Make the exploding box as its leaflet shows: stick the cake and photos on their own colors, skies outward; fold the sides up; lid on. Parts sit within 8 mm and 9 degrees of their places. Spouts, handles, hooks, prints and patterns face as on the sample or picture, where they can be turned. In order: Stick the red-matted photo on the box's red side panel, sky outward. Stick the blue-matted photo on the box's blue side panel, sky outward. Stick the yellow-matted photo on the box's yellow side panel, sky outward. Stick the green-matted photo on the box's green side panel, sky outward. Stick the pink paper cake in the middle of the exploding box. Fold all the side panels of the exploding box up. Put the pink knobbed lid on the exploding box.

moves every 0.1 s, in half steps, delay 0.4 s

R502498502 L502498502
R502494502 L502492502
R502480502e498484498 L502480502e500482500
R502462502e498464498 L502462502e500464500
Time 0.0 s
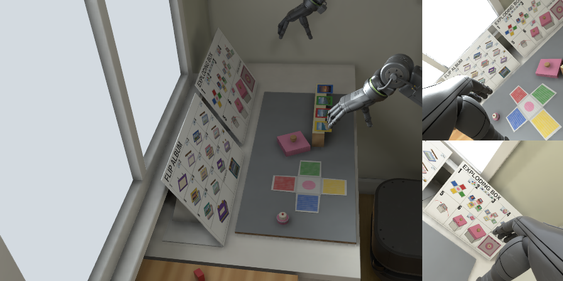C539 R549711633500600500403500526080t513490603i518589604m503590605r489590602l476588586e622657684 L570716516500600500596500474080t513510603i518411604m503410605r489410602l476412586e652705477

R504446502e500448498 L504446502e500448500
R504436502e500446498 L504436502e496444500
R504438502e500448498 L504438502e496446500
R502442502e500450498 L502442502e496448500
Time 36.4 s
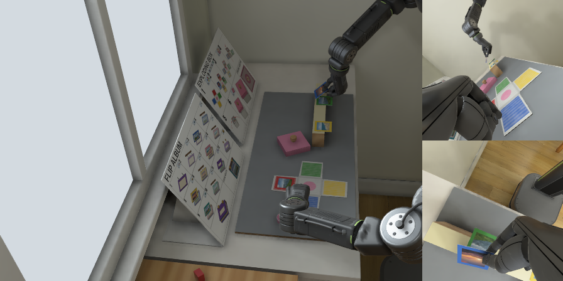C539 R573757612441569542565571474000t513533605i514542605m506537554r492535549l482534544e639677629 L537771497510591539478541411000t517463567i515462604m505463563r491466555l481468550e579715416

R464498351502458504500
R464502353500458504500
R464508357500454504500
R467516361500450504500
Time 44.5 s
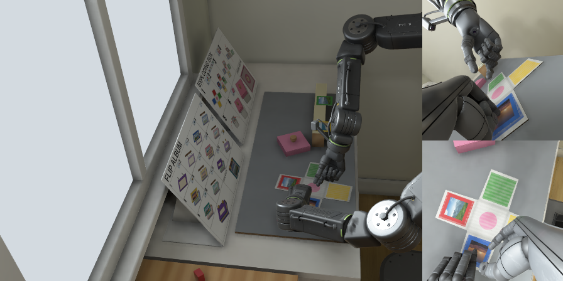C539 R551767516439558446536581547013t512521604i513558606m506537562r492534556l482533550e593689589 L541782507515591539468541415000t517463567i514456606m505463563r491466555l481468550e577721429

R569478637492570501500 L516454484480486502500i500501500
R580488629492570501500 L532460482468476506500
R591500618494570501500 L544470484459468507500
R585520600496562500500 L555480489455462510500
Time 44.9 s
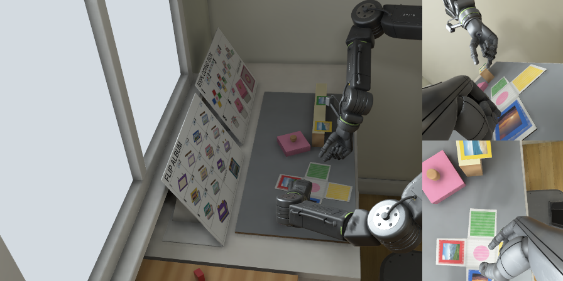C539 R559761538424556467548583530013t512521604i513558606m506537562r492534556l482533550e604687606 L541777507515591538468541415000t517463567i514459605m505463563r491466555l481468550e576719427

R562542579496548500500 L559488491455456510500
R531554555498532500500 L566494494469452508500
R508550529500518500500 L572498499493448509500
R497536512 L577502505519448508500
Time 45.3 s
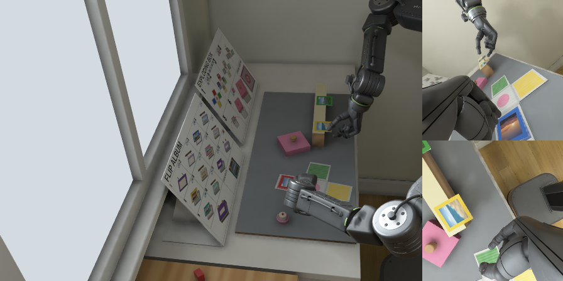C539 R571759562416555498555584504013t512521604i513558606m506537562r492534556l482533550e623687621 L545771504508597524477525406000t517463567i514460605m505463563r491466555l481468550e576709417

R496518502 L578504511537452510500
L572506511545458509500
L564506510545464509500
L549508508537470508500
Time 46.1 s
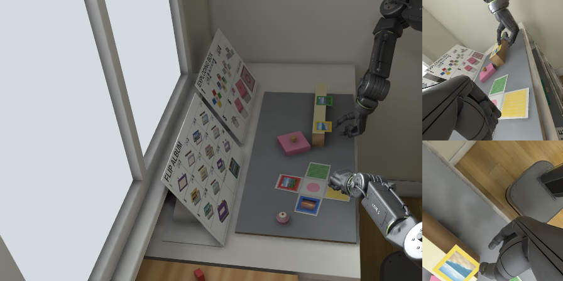C539 R578769574418555517553584489013t512521604i513558606m506537562r492534556l482533550e631692625 L568770505490596526529528408000t517463567i514460605m505463563r491466555l481468550e590712402

hold
hold
hold
hold
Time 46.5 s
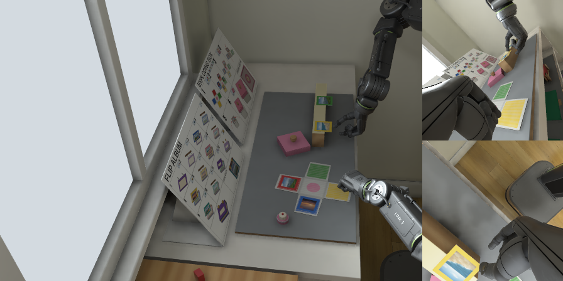C539 R578769574418555517554584489013t512521604i513558606m506537562r492534556l482533550e631692625 L573771506484592537537540416000t517463567i514460605m505463563r491466555l481468550e602721400

hold
hold
R502498498
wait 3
R492502503t501503500i500496500
R481506506498500502500t500505500i500494500
R471506508
R469504508t500504500i500494500
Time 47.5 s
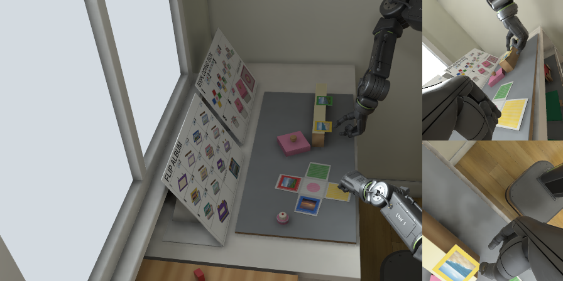C539 R578769574418555517554584489013t512521604i513558606m506537562r492534556l482533550e631692625 L572771506484591537537541417000t517463567i514460605m505463563r491466555l481468550e602721400

R470500506500500500500t500503500i500494500
R474498505t500503500i501494500
R484498504t500504500i501493499
Rt500504500i501494499
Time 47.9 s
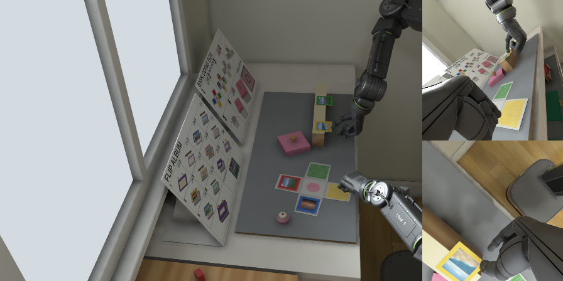C539 R575770575418554517553584489007t512525604i513553606m506537562r492534556l482533550e630692624 L572771506484591537537541417000t517463567i514460605m505463563r491466555l481468550e602721400

Rt500504500
Rt500504500
Rt500504500i500501500
Rt500503499i500496499r500500499
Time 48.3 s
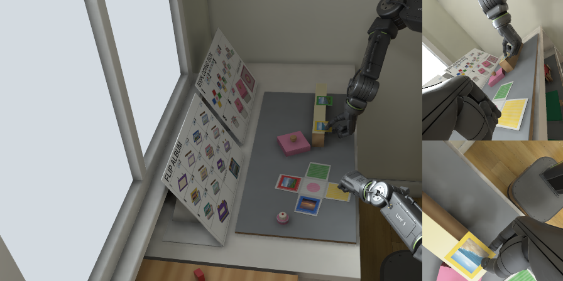C539 R570770576418554517553584489000t513529604i514546606m506537562r492534556l482533550e628692623 L572771506484591537537541417000t517463567i514460605m505463563r491466555l481468550e602721400

Rt500506497i501492497m500500497r500500498l500500498
Rt501506497r500500497
Rt501508498i502492497l501500498
Rt501508498m500500497r500500498l501500498
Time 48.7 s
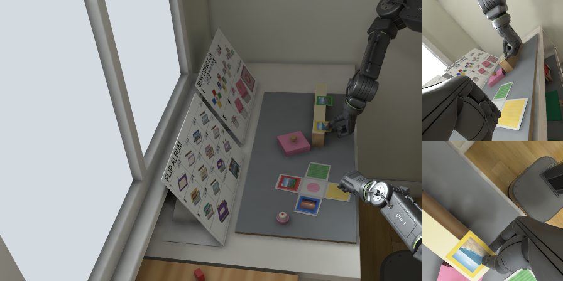C539 R570770576418554517553584489000t513532605i514544605m506537562r492534556l482533550e628692623 L573771506484591537537541417000t517463567i514460605m505463563r491466555l481468550e602721400

Ri501493498r500500498
Rm500500497r500500498l500500498
Rm500500497r500500498l500500498
R500500500500500498500r500500498
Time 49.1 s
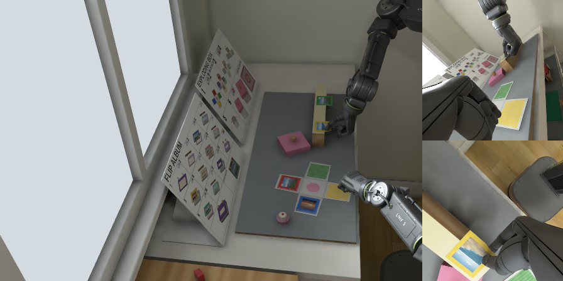C539 R570770576418554517553584489000t513532604i514542605m506537559r492533553l482533548e628692623 L572771506484591537537541417000t517463567i514460605m505463563r491466555l481468550e602721400

R500494500498500486500l500501499e483480496
R498488502495500474500
R496482502492500465500
R497480504491500463500r500501499l500501499
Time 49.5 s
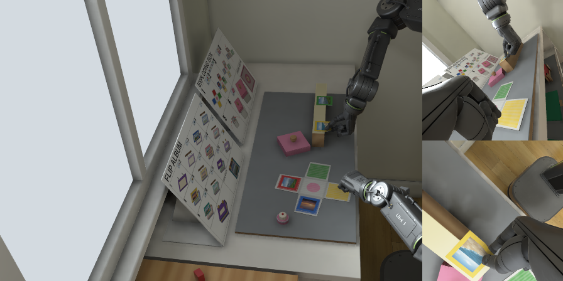C539 R570770576418554517553584489000t513532605i514541605m506537556r492533551l482533546e628692623 L573771506484591537537541417000t517463567i514460605m505463563r491466555l481468550e602721400

R495480505491500461500
R495480505491500461500
R495480505491500463500
R495480505492500467500r499501499
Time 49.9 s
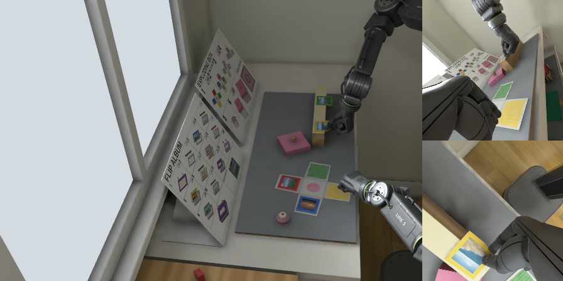C539 R570769576425565515563576487000t513532605i514541605m506537555r492533550l482534545e625688622 L572771506484591537537541417000t517463567i514460605m505463563r491466555l481468550e602721400

R495480505493500475500
R496480502496500482500
R498480502499500494500
R498480504502502504500
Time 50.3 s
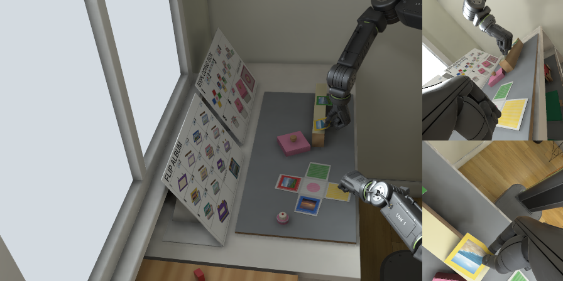C539 R569766577442581512579559484000t512532604i514541605m506537555r492534549l482534544e621684621 L572771506484591537537541417000t517463567i514460605m505463563r491466555l481468550e602721400

R498478504504502516500
R500478502505500526500
R502478500508500533500
R504482500508500535500
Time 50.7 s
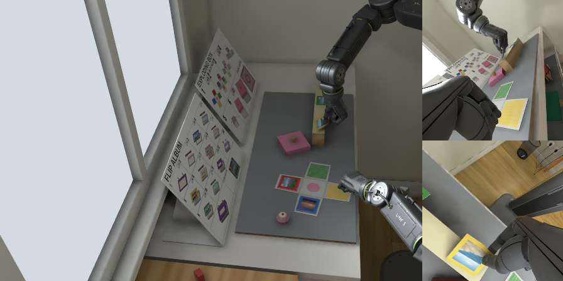C539 R568763578453588509586548482000t512532604i514541605m506537555r491535548l482534544e619683619 L572771506484591537537541417000t517463567i514460605m505463563r491466555l481468550e603721400

R502488500505500526500
hold
hold
R502498498500500502500
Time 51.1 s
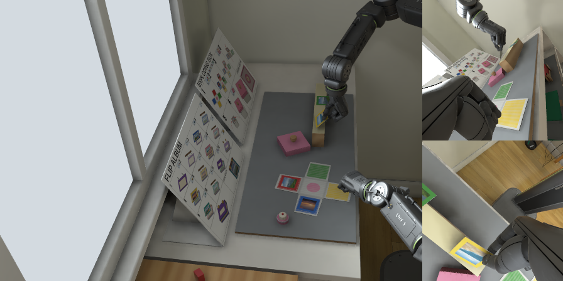C539 R568759578442581512579559484000t512532604i514541605m506537555r491535548l482534544e622681622 L572771506484591537537541417000t517463567i514460605m505463563r491466555l481468550e603721400

hold
hold
R501498490500510502500t502508497i501495498r500501500
R502500480500522502500
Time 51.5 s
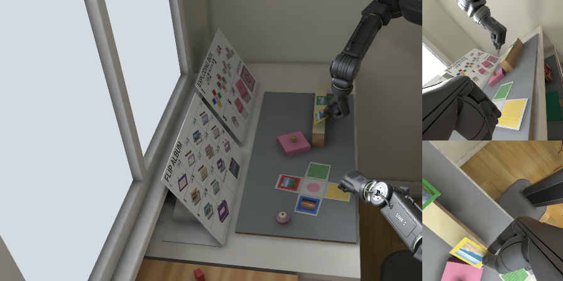C539 R567757578433573514572568485000t512532604i514541605m506537555r491535548l482534544e625681623 L572771506484591537537541417000t517463567i514460605m505463563r491466555l481468550e602721400

R500500464500538502500t502507498i501496499e461504477
R498500452500552504500i500497499
R497500444501564506500i500498499e436498457
R497500440501570506500e429490448
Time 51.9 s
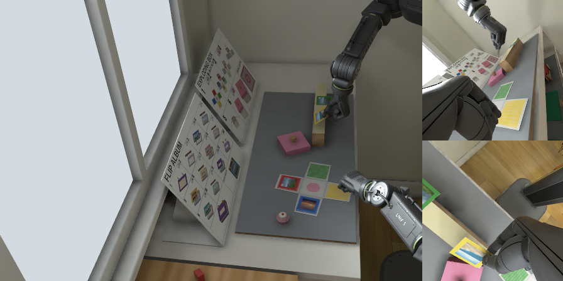C539 R568757578433573515571569484000t512532604i514541605m506537555r491535548l482534544e625681623 L572771506484591537537541417000t517463567i514460605m505463563r491466555l481468550e602721400

R497498440501572506500e426482440
R497498440501572506500e428478434
R495498442501574506500e431474434
R495500444501574506500e437468429
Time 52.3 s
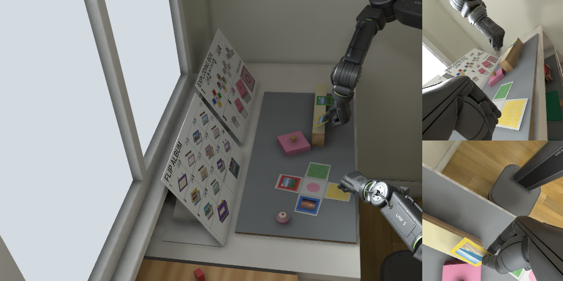C539 R567757571438571533562570465000t513532605i514541605m506537555r491536548l482534544e617682618 L572771506484591537537541417000t517463567i514460605m505463563r491466555l481468550e603721400

R495500444501574506500e443478428
R495498446501574506500e451478431
R495500446501574506500e458490435
R494502448501572506500e462490434
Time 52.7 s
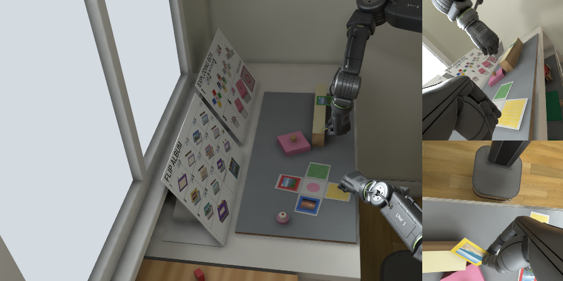C539 R567757561456569558539572443000t513532605i514541605m506537555r491536548l482534544e605678607 L572771506484591537537541417000t517463567i514460605m505463563r491466555l481468550e603721400

R494504450503572506500e466492436 L502498500
R492508453502572504500e470500439
R493510457502574504500
R493512461502574504500
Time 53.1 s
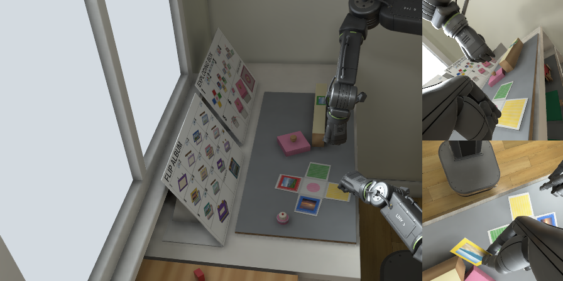C539 R567757552484567572508574433000t513532605i514541605m506537555r491536548l482534544e595674595 L572771506484591537537541417000t517463567i514460605m505463563r491466555l481468550e602721400

R496514464504572503500m500500501r500499501l500500501
R496516468504572502500
R495518472504572502500e488524465
R495520474504572502500e490506465
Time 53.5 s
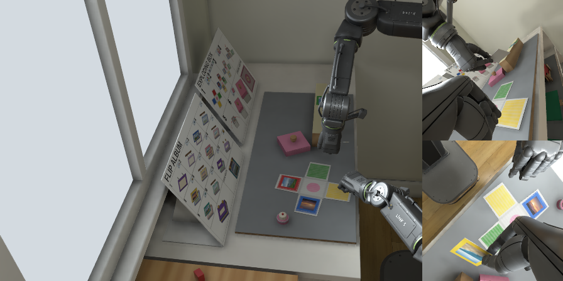C539 R566759544515566574477575438000t513532605i514541605m506537555r491536548l482534544e590674584 L572771506484591537537541417000t517463567i514460605m505463563r491466555l481468550e603721400

R495522478506572501500e490510465
R496522482506572501500e493518475
R498524484506572499500e498524486
R498524486506572499500e499526488
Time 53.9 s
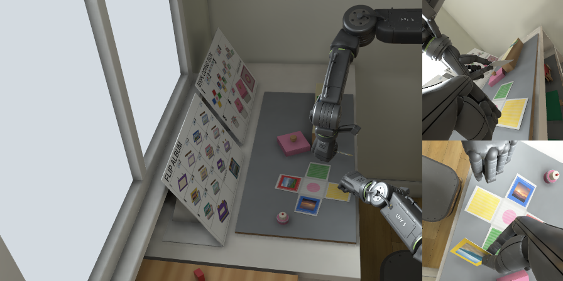C539 R566761537545564562452576456000t513532605i514541605m506537555r491535549l482534545e588679578 L572771506484591537537541417000t517463567i514460605m505463563r491466555l481468550e602721400

R498524486506572499500e501526494
R498524486506574499500e502524496
R500524486506574499500
R500524486506572499500
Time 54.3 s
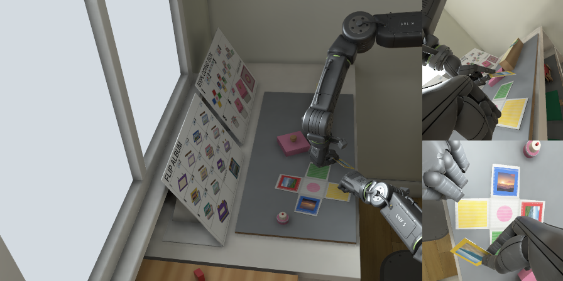C539 R566765533568562539439578484000t513532605i514541605m506537555r491535549l482534545e587681573 L572771506484591537537541417000t517463567i514460605m505463563r491466555l481468550e603721400

R502522486504568500500
R503520488504560500500
R503516490504548500500
R503512492502534502500
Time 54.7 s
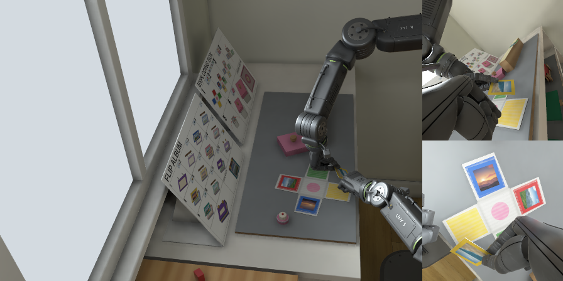C539 R565770529579560508439578515000t513532605i514541605m506537555r491535549l482534545e587685572 L572771506484591537537541417000t517463567i514460605m505463563r491466555l481468550e603721400

R502506496502520502500
hold
R502500502500502500500
hold
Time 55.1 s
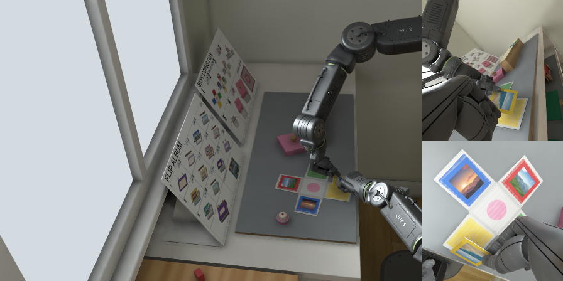C539 R566774526577560479450578538000t513532605i514541605m506537555r491535549l482534545e588689574 L572771506484591537537541417000t517463567i514460605m505463563r491466555l481468550e603721400

hold
hold
hold
hold
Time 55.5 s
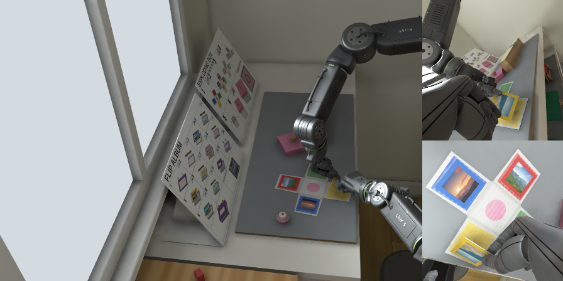C539 R565775525575560473453577543000t513532605i514541605m506537555r491535549l482534545e588690574 L572771506484591537537541417000t517463567i514460605m505463563r491466555l481468550e603721400

R504498502
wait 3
R502506502494496503500 L496506517
R502514502491492505500 L488512536
R500524502489492505500 L479524557
R498528504493494505500 L476532565
R495528505 L480538551
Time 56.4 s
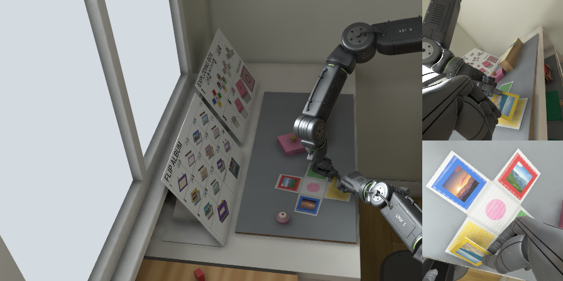C539 R566775525575560473453577543000t513532605i514541605m506537555r491535549l482534545e588690574 L572771506484591537537541417000t517463567i514460605m505463563r491466555l481468550e603721400

R495524505 L489542529
R498516502 L499542512
L502536504
R502500500e500496496 L502524500
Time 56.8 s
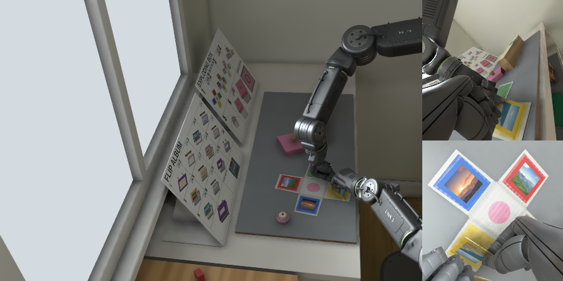C539 R565779525575561473449578536000t513532605i514541605m506537555r491535549l482534545e589692575 L568776515484591537537541417000t517463567i514460605m505463563r491466555l481468550e599727407

R500496502e498494496 L502512500
hold
R500496502
Rt499504498i501494498
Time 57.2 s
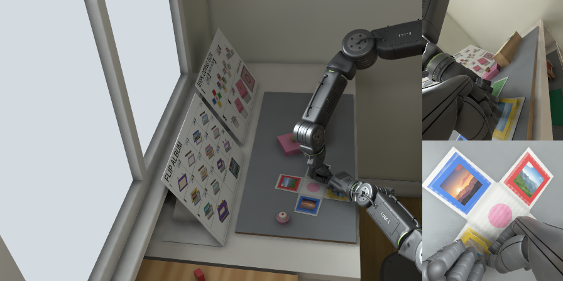C539 R564782525574561473449578536000t513533604i514543605m506537555r491535549l482534545e589695574 L567782518484591538537541417000t517463567i514459605m505463563r491466555l481468550e599731412

hold
Li500502499
R502494500t500503499i501495498
R504488500t500501500i500498500
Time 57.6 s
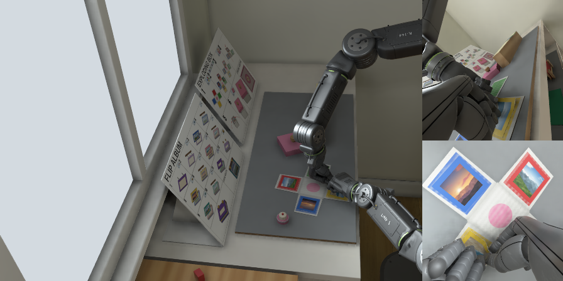C539 R564782525574561473449578536000t514534604i514544606m506537555r491535549l482534545e589694574 L567783518484591538537541417000t517463567i514459605m505463563r491466555l481468550e600732412

R508480497t500499500i500501500 Li500501500
R508478497t500499500i500501500 Li501503499
R508478497t500497500i500499500 Li501504499
R508478499t500497500i500499499
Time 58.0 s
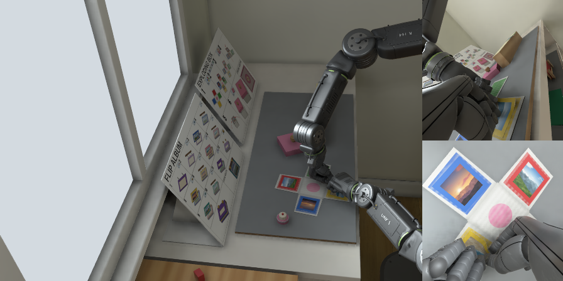C539 R564781525574561473449578536000t514534604i514544606m506537555r491535549l482534545e589694574 L567783518484591538537542417000t517463567i514458605m505463563r491466555l481468550e600732412

R506478499t500494501i499502499m500500501r500500501l500500501
R506478499t499493501i499502498m500499504r500499502l501499502
R504478500t499495501i499501497m500500505r500498503l501499503
R502482500i500496495m500500504r500498503l501499503 Li500505498
